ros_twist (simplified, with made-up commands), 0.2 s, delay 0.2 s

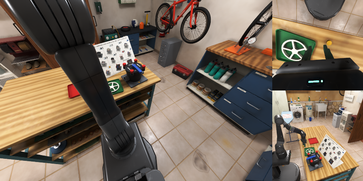R 419 57 73, 0 0 -100, -44 90 0, 40. Base. Camera -96 -28 586, 63 -24 -74, -36 -93 0

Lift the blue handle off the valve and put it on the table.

twist: {linear: {x: 0.061, y: -0.194, z: 0.114}, angular: {x: -0.01, y: 0.02, z: -0.16}}
gripper: {position: 0.040}
cmd_vel: {linear: {x: 0.000, y: 0.000}, angular: {z: 0.00}}
